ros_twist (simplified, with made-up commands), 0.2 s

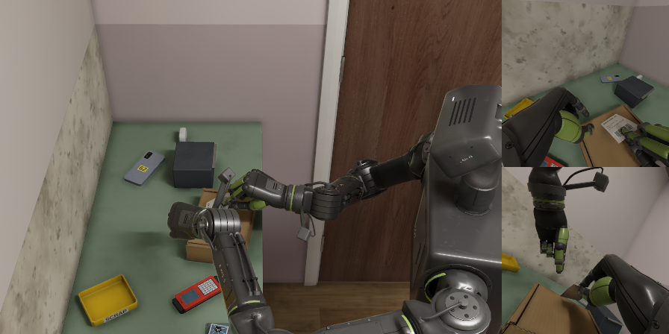R 514 -99 893, 81 0 -58, 58 -2 81, 0, tips 15 39 124, 17 49 125, 6 45 63, -10 43 56, -22 42 51. L 570 -39 894, -6 -59 -81, -99 11 0, 6, tips 15 -32 125, 16 -62 125, 6 -44 74, -10 -40 66, -21 -39 59. Base. Camera 262 917 2001, 14 -71 -69, -98 -19 0

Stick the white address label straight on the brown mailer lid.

right_twist: {linear: {x: -0.024, y: 0.011, z: -0.061}, angular: {x: 0.00, y: 0.00, z: -0.06}}
right_gripper: {position: 0.000}
right_thumb: {thumb_x: 0.000, thumb_y: 0.000, thumb_z: 0.000}
right_index: {index_x: 0.000, index_y: 0.000, index_z: 0.000}
right_middle: {middle_x: 0.000, middle_y: 0.000, middle_z: 0.000}
right_ring: {ring_x: 0.000, ring_y: 0.000, ring_z: 0.000}
right_little: {little_x: 0.000, little_y: 0.000, little_z: 0.000}
left_twist: {linear: {x: -0.010, y: -0.029, z: -0.018}, angular: {x: 0.00, y: 0.00, z: 0.00}}
left_gripper: {position: 0.006}
left_thumb: {thumb_x: 0.000, thumb_y: 0.000, thumb_z: 0.000}
left_index: {index_x: 0.000, index_y: 0.000, index_z: 0.000}
left_middle: {middle_x: 0.000, middle_y: 0.000, middle_z: 0.000}
left_ring: {ring_x: 0.000, ring_y: 0.000, ring_z: 0.000}
left_little: {little_x: 0.000, little_y: 0.000, little_z: 0.000}
cmd_vel: {linear: {x: 0.000, y: 0.000}, angular: {z: 0.00}}
